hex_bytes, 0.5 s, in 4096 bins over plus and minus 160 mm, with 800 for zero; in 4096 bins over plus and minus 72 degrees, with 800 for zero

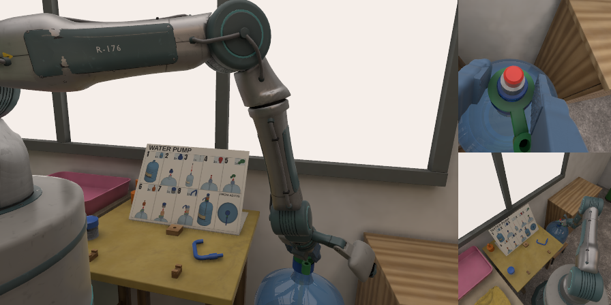R 249 429 681, 43 70 56, 79 0 -61, 55. Base. Camera 465, 1 21 98, 100 -3 0

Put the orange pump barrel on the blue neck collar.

8018207FE800800800473800800800
